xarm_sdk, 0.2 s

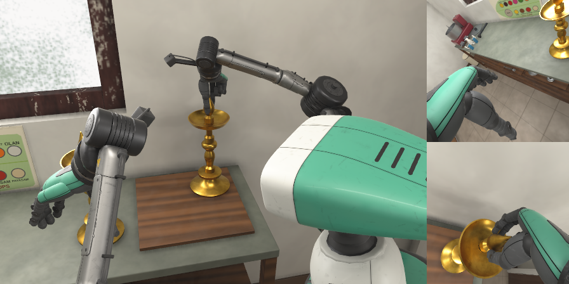R 529 -464 1087, -1 0 -100, 25 -97 -1, 32, tips 15 23 124, 24 70 125, 6 71 126, -10 41 58, -22 41 53. L 521 134 1137, 0 0 -100, -100 0 0, 96, tips 15 12 123, 21 -106 124, 4 -106 125, -13 -107 122, -28 -104 102. Base. Camera 143 514 1568, 31 -81 -50, -94 -35 -1
right.set_servo_cartesian([529.2, -464.5, 1087.3, -179.6, 0.7, 14.4])
right.set_gripper_position(287)
right.move_thumb(15.1, 23.1, 124.4)
right.move_index(24.0, 69.7, 125.1)
right.move_middle(6.1, 71.4, 125.6)
right.move_ring(-10.1, 40.8, 57.8)
right.move_little(-21.9, 41.1, 52.6)
left.set_servo_cartesian([520.6, 134.4, 1137.0, 179.9, 0.2, -90.0])
left.set_gripper_position(850)
left.move_thumb(15.1, 12.0, 123.1)
left.move_index(21.1, -105.7, 124.2)
left.move_middle(4.0, -106.2, 125.3)
left.move_ring(-12.5, -106.9, 121.5)
left.move_little(-28.1, -104.4, 102.2)
base.move(0.0, 0.0, 0.0)

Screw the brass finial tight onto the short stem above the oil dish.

right.set_servo_cartesian([528.6, -464.7, 1085.9, -179.2, 0.1, 42.4])
right.set_gripper_position(314)
right.move_thumb(15.0, 22.0, 124.4)
right.move_index(24.0, 71.9, 125.2)
right.move_middle(6.1, 72.9, 125.6)
right.move_ring(-10.1, 40.8, 58.8)
right.move_little(-20.9, 40.1, 53.6)
left.set_servo_cartesian([520.0, 133.4, 1137.5, 179.9, 0.2, -90.0])
base.move(0.0, 0.1, 0.0)
